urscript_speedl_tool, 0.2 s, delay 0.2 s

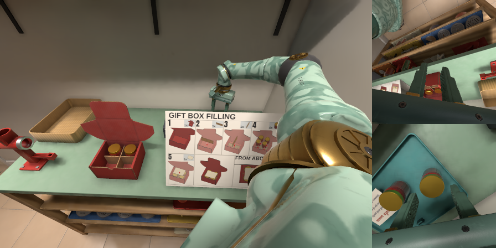R 174 465 623, 0 100 1, -85 0 53, 57. L -508 343 30, 25 92 31, -75 -2 66, 24. Base. Head -48 42. Camera 580, 0 67 74, 100 0 0

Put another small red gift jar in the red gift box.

speedl(in_tool([-0.007, -0.017, 0.072, 0.00, 0.00, 0.00]), a=5) # right
rq_move(97) # right
speedl(in_tool([0.000, 0.000, 0.000, 0.00, 0.00, 0.00]), a=5) # left
rq_move(199) # left
set_base([0.000, 0.000, 0.00])
set_head([0.00, 0.00])
